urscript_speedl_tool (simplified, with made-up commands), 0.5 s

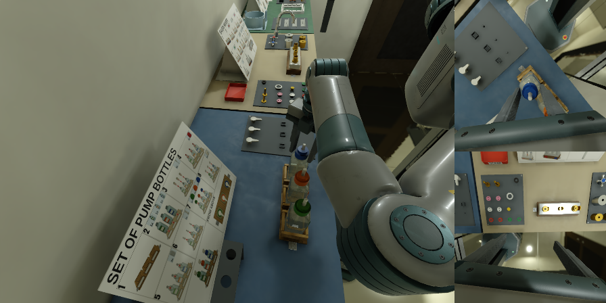R 412 386 1045, 0 100 0, 36 0 93, 128. L 195 518 415, 0 100 0, 71 0 -70, 52. Base. Camera 662, -5 77 64, 100 7 0

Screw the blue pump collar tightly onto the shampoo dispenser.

right: speedl(in_tool([0.000, 0.000, 0.000, 0.00, 0.00, 0.00]), a=5)
right: rq_move(0)
left: speedl(in_tool([-0.001, 0.000, -0.001, 0.00, 0.00, -0.01]), a=5)
left: rq_move(198)
set_base([0.000, 0.000, 0.000])
